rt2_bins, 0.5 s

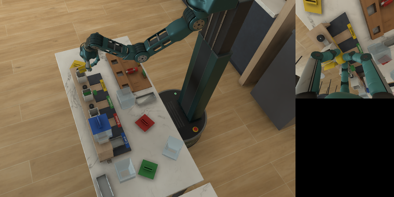R 626 -127 235, 1 2 -100, -52 85 1, 15, tips 0 -22 152, 2 1 143, -20 11 152. Base. Camera 747 850 1347, -26 -49 -83, -92 38 6

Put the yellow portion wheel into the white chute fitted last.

0 138 126 112 129 127 129 255 128 123 131 134 132 133 122 131 134 128 128 128
